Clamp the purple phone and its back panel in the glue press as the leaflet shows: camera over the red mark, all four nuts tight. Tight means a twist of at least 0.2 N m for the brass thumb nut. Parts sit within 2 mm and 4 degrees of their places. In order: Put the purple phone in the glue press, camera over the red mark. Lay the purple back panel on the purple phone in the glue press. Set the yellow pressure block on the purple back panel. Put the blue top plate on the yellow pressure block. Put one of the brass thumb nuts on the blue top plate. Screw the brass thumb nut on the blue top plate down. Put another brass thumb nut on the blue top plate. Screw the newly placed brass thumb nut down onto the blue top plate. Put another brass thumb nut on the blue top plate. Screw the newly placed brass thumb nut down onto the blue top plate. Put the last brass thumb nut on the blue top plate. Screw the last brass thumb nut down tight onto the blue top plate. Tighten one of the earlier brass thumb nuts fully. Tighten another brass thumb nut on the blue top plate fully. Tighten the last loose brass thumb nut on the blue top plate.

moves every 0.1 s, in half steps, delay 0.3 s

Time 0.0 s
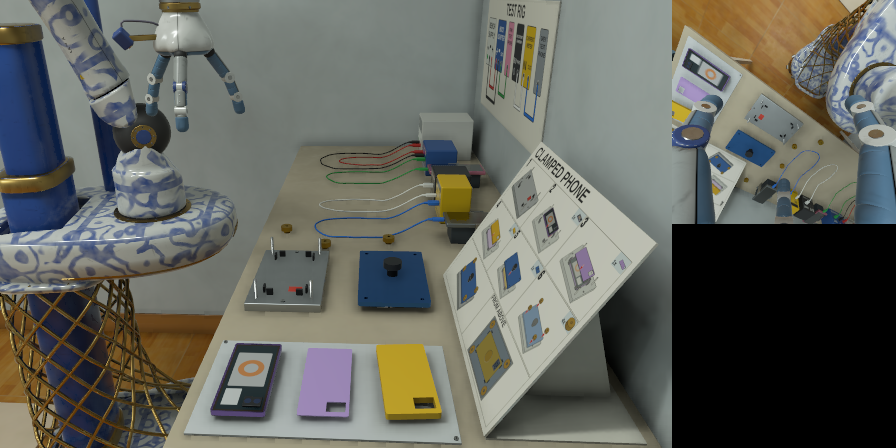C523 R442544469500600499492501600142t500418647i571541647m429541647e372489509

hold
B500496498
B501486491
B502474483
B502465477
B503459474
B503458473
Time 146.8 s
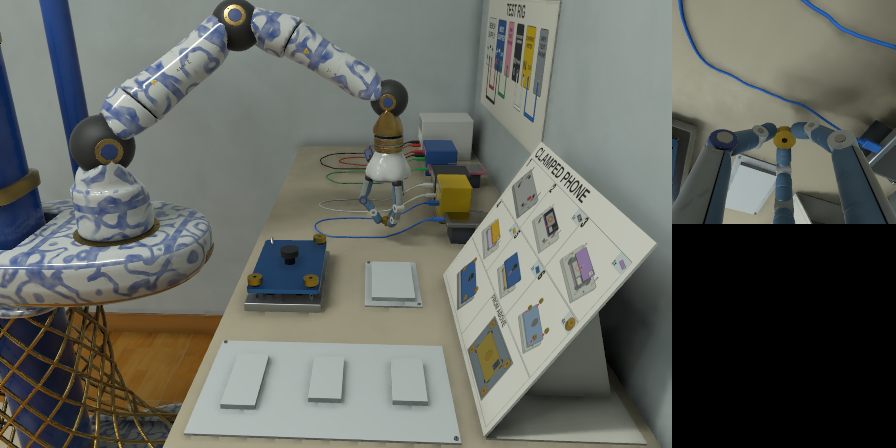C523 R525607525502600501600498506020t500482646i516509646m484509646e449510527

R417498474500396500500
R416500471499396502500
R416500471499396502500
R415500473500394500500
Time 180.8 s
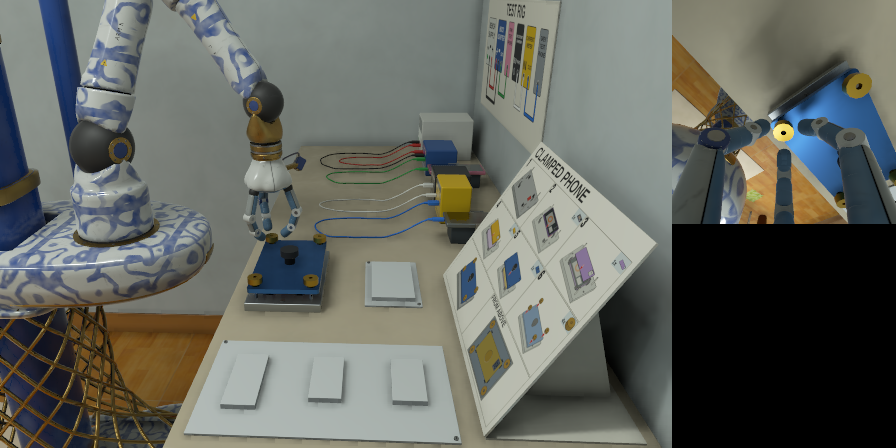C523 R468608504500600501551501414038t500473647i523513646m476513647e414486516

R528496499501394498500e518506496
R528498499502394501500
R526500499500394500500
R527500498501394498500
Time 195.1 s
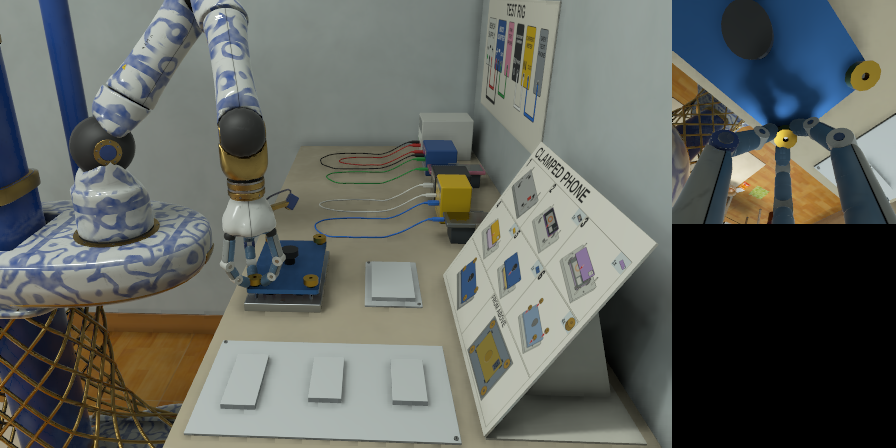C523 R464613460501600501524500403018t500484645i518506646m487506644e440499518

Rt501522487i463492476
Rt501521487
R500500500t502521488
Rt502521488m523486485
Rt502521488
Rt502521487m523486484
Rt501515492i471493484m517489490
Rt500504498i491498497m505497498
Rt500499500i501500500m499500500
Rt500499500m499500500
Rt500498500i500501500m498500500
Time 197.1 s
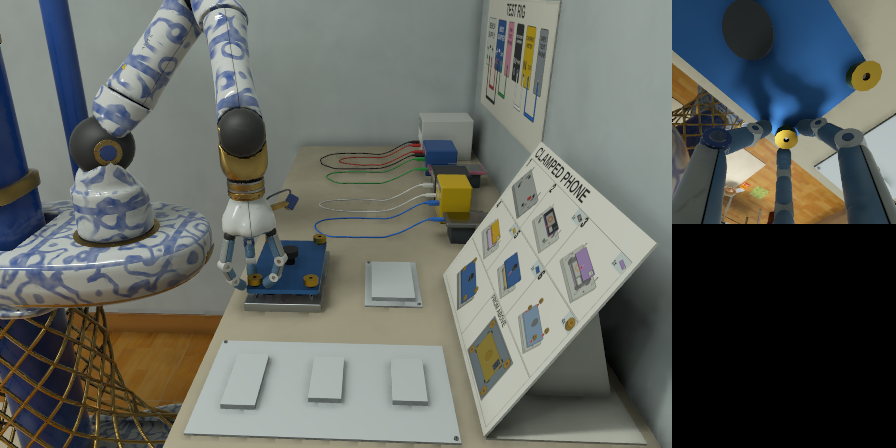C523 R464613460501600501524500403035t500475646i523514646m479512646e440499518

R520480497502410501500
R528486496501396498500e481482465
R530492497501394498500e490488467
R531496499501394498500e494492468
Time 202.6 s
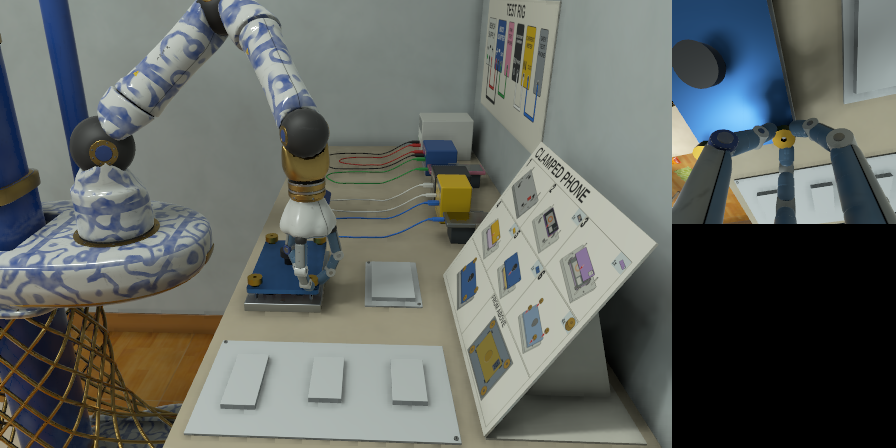C523 R489613459501600501562500421018t500482646i517505646m488510645e451508516

R501496498500530500500t501524486i467492479m518476482
R504496498500524500500t501523486m519481483
R500500500500498500500t501523486i466493478m520485484
hold
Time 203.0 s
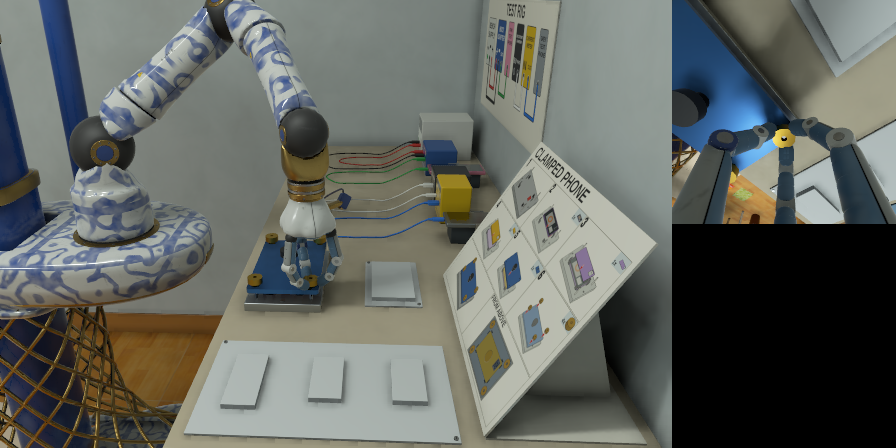C523 R488613459501600501528501404018t500482646i518504646m486505644e453511519

hold
Rt501523487m521486485
hold
Rt501518490i472490483m518489489
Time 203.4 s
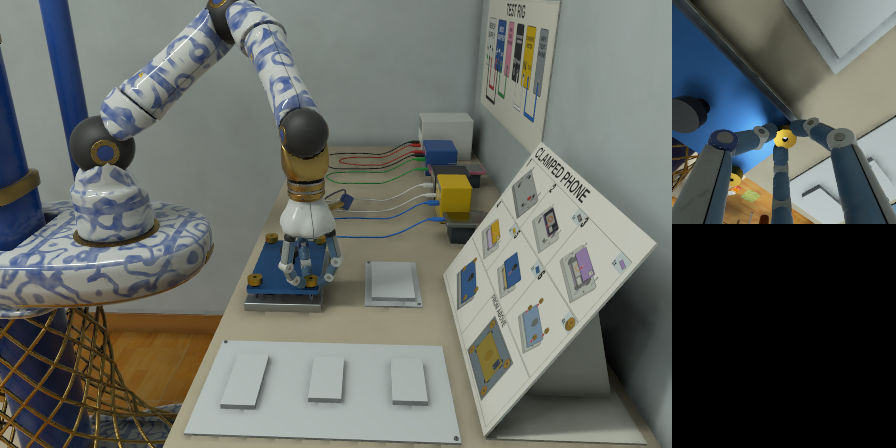C523 R489613459501600501527501404018t500483645i518506646m485504644e452511519

Rt500507497i488497495m507496496
Rt500499500i500501500m499500500
Rt500499500i500501500m499500500
Rt500499500i501501500m498500500
Rt500499500i501502500m498501500
Rt500498499i502502499m497501499
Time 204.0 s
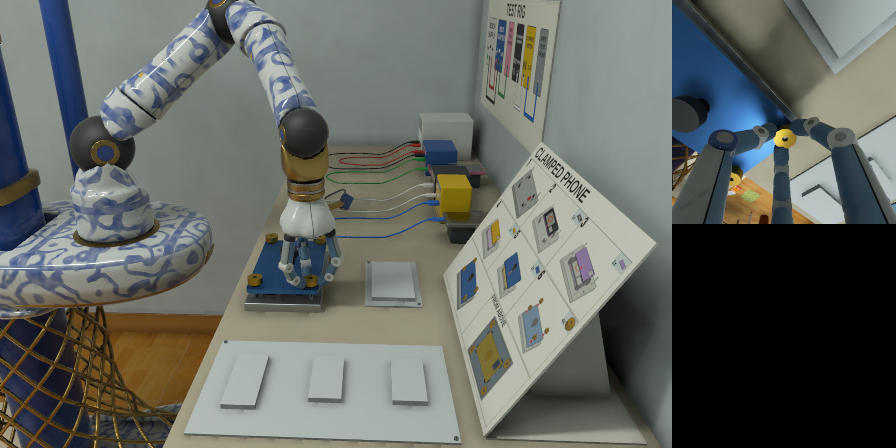C523 R489613459501600501527501404022t500481646i520507646m484505645e452511519

Rt500498499m498501500
Rt500498499i501501500
Rt500499500m499501501
R500498500t500497501i502503501m496505501
R500486500t500491501i507507500m491509501
R500470500t500485501i511509500m487511501
R496450502t500485500i512509500m487510501
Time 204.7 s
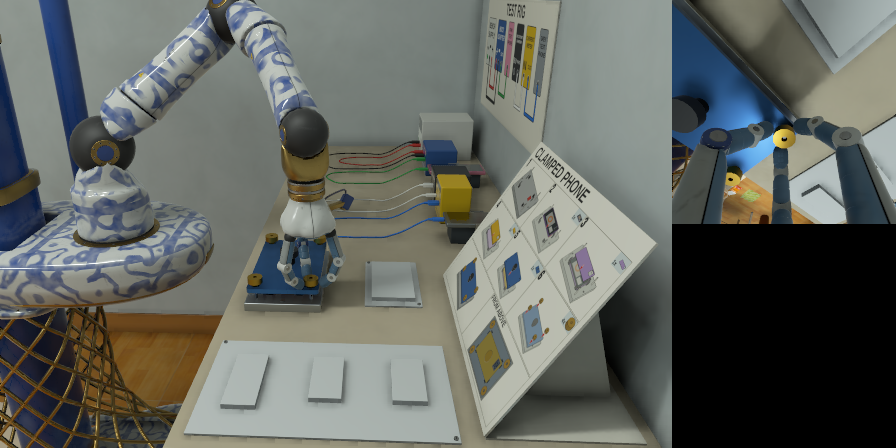C523 R489613459501600501527501404028t500478645i522509646m481506645e452511519

R493432502t500490500
R485428506e462470514
R479434511e461472515
R478446513e463474512
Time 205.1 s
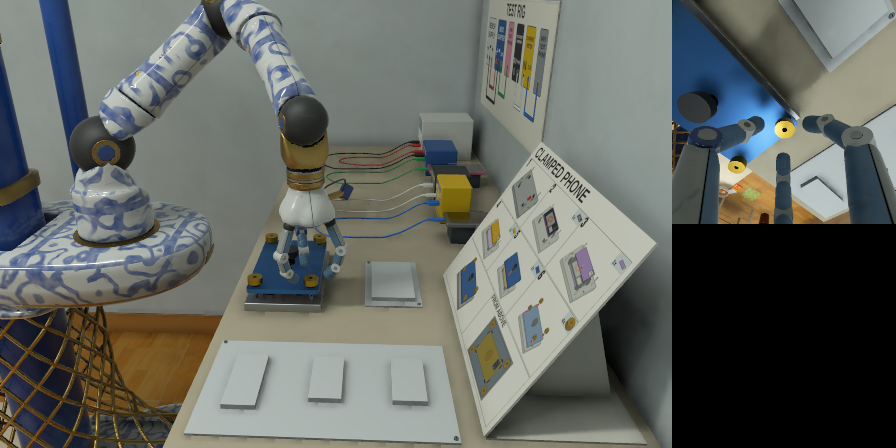C523 R488602459501600501527501404061t500461646i534519646m467519646e447506520

R480458510e470480510
R485472506e480488507
R490484503e488494503
R496494502e494498501
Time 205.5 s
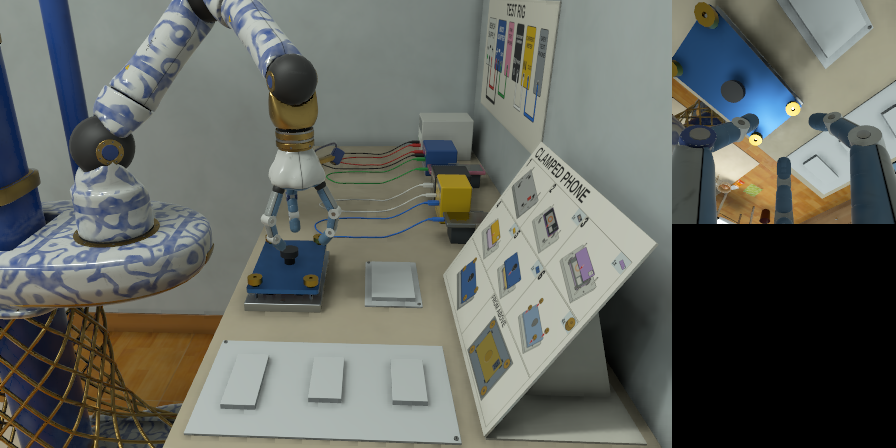C523 R483591461501600501527500404065t500460646i535520646m465520646e439500523

hold
R500498500
hold
hold
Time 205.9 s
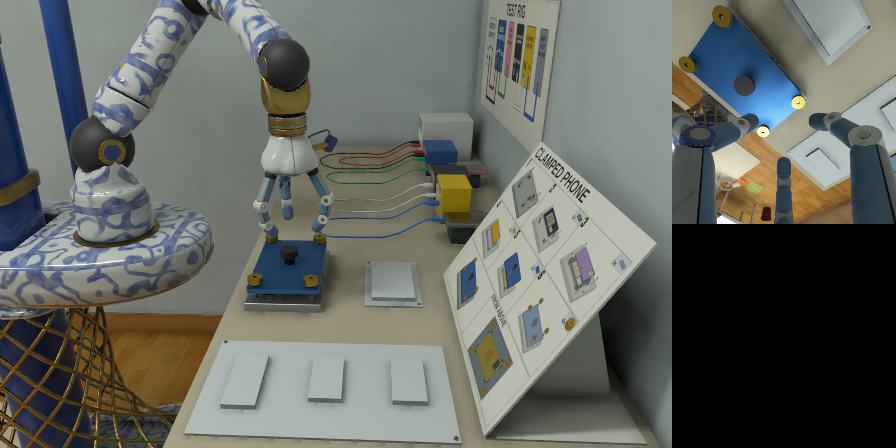C523 R482588462501600501527501404065t500460646i535520646m465520646e437499523

hold
hold
hold
hold
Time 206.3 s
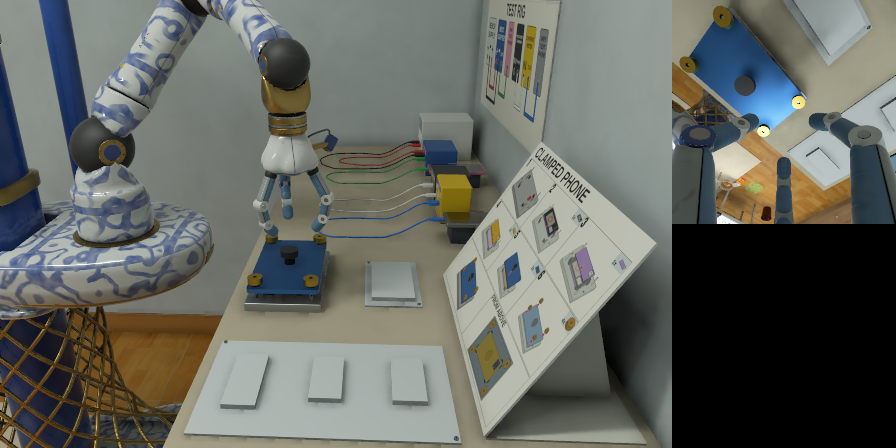C523 R482588462501600501527501404065t500460646i535520646m465520646e437499523

hold
hold
hold
hold
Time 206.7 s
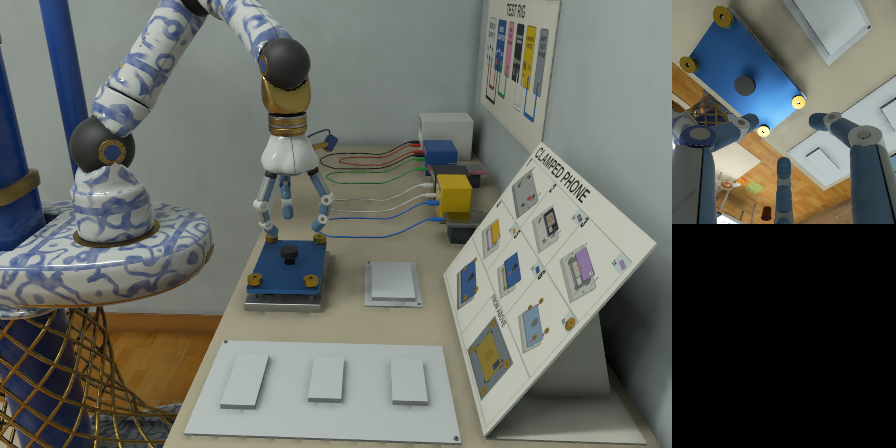C523 R482588462501600501527501404065t500460646i535520646m465520646e437499523

hold
hold
hold
hold
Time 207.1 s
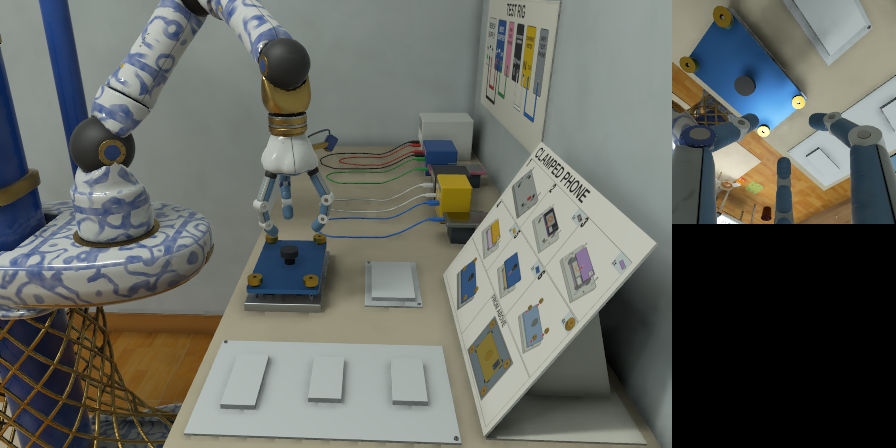C523 R482588462501600501527501404065t500460646i535520646m465520646e437499523

done
